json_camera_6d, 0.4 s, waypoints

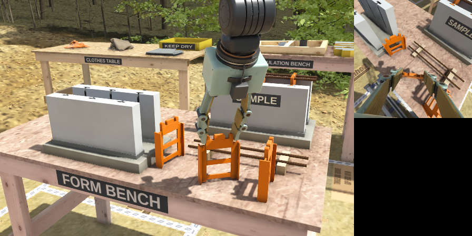R 112 36 881, -6 70 71, 98 -9 17, 74. Base. Camera 1185, -3 -94 -33
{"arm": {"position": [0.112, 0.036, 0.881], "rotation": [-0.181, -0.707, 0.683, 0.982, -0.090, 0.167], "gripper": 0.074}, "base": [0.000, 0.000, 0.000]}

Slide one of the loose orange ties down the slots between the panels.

{"arm": {"position": [0.101, -0.020, 0.868], "rotation": [-0.199, -0.702, 0.684, 0.978, -0.094, 0.189], "gripper": 0.062}, "base": [0.000, 0.000, 0.000]}
